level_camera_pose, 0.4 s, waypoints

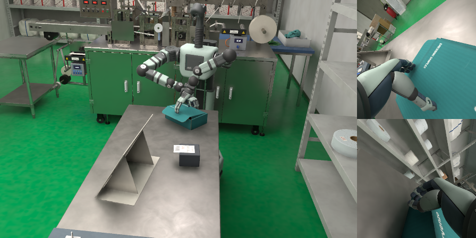R 153 964 2146, 26 93 -26, 66 -37 -65, 8, tips 12 29 105, 17 50 105, 3 49 105, -11 51 102. L 58 911 2028, 10 99 8, 79 -13 59, 81, tips 13 16 100, 18 -94 101, 4 -95 102, -10 -95 100. Base. Camera 1814, 1 44 90, 100 -3 0
R538741787526593474566463435008t500500500i500500500m500500500r500500500 L514728757510599508579487559081t500500500i500500500m500500500r500500500 B500500500

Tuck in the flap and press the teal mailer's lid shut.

R539741787526593474566463435008r500499500 L511716754488599491579515559081
